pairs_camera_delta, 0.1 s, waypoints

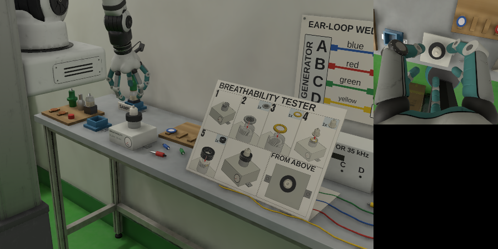R -195 -119 1483, 8 80 59, 11 58 -81, 77, tips 0 -46 146, 45 -14 146, 27 38 146, -27 38 146, -45 -14 146. Camera 624, 0 -93 -36

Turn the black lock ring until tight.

position x=-2 y=-13 z=-15 rotation rx=+5.5 ry=+0.8 rz=-2.0 grip=+1 thumb thumb_x=+0 thumb_y=+0 thumb_z=+0 index index_x=-1 index_y=+1 index_z=+0 middle middle_x=-1 middle_y=+0 middle_z=+0 ring ring_x=+0 ring_y=+0 ring_z=+0 little little_x=+0 little_y=+0 little_z=+0
